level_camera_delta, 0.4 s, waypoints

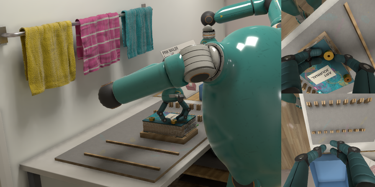R 299 429 1959, -1 100 -1, -84 0 54, 8, tips 0 -13 145, 12 13 147, -12 12 146. L 94 560 1601, 0 100 -1, -95 0 -33, 28, tips 0 23 130, 12 -22 131, -12 -22 130. Base. Camera 655, -2 26 97, 100 7 0

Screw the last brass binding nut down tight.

R500500500500500500501t500500500i500500500m500500500 L500500500500499500490t500494500i500508500m500507501 B500500500
